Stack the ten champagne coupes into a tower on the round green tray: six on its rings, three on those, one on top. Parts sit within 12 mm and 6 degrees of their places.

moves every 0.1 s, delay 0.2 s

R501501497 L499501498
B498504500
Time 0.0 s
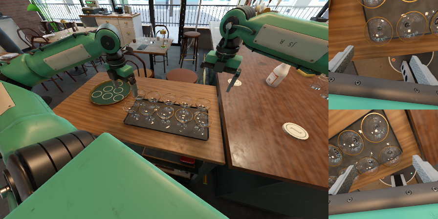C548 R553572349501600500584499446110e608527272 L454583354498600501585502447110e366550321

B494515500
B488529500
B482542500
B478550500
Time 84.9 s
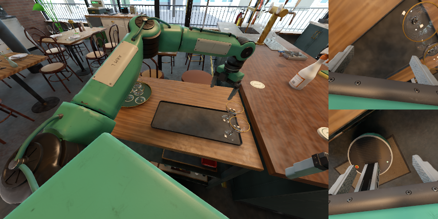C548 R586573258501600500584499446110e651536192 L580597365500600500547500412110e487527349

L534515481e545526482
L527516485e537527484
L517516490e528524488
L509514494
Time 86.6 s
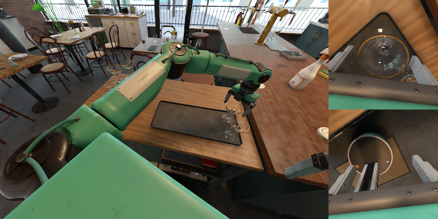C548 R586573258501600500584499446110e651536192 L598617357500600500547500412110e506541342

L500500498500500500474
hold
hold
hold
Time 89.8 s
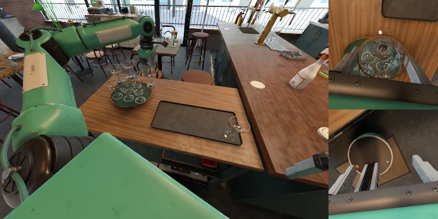C548 R586573257501600500584499446110e652536191 L474582399501600500464500407088e395535343

L453497514500510500500e495506498
L460498511500510500500e499506501
L467501509500510500500e503502503
L477504506500509501500
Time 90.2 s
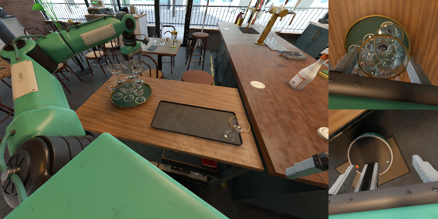C548 R586573257501600500584499446110e652536191 L454581406501600500450500413088e386540338

L484504504501508501500
L492504501501506500500
L497504499
L499502498500501500500
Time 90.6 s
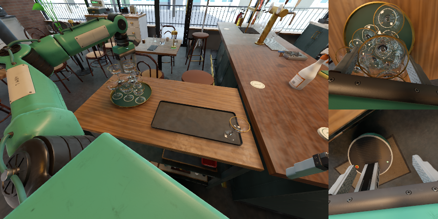C548 R586573257501600500584499446110e652536191 L446583409500600500441500420088e383542335

hold
hold
hold
L500505498
L500511498
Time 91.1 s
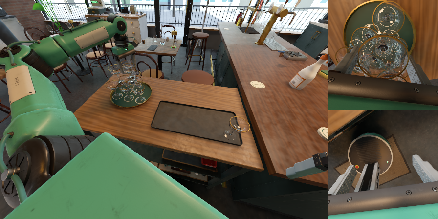C548 R586573257501600500584499446110e652536191 L446584409500600500440500420088e383542335

L499513498
L499510498
L499506498
L500503498500500500522
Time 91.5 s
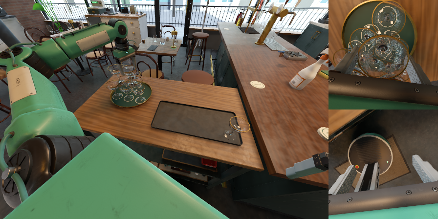C548 R586573257501600500584499446110e652536191 L445588409500600500440500420088e382544335

hold
hold
hold
hold
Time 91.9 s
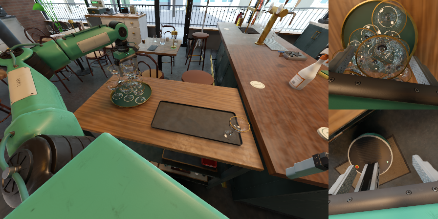C548 R586573257501600500584499446110e652536191 L445589409500600500440500420110e382544335

hold
L510500492
L521501486
L533502479
L541503475e526488519
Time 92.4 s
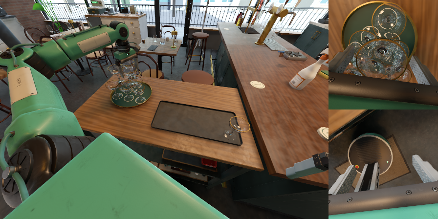C548 R586573257501600500584499446110e652536191 L449590407500600500440500420110e383544336

L547503472e530486521
L549503471e533487522
L550503470e534489522
L550503470e538489523
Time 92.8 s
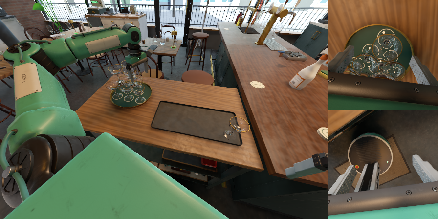C548 R586573257501600500584499446110e652536191 L468591397500600500440500420110e389540340

L550503470e541488523
L550504470e545489523
L550503470e547490522
L550503470e549492521
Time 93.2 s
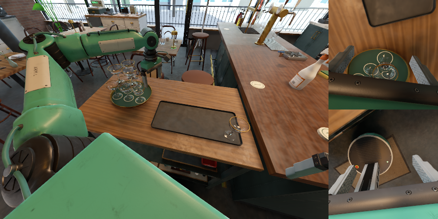C548 R586573257501600500584499446110e652536191 L489593385500600500440500420110e401535347

L550503470e550492519
L550504470e552492517
L550503471
L550503471
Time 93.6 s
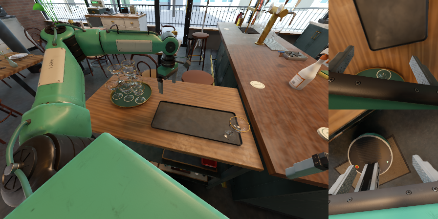C548 R586573257501600500584499446110e652536191 L510594373500600500440500420110e417530353

L550503470
L550504470499500500500e557500509
L550503471e558498505
L550503471e558502503
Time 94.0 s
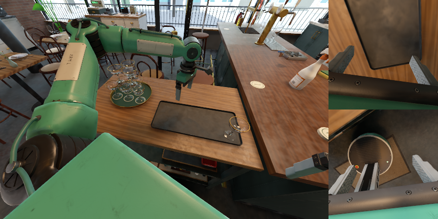C548 R586573258501600500584499446110e652536191 L531595362500600500440500420110e437527357

L550503470e558504500
L550504470e557507498
L550505470e557508495
L550506470e557510492
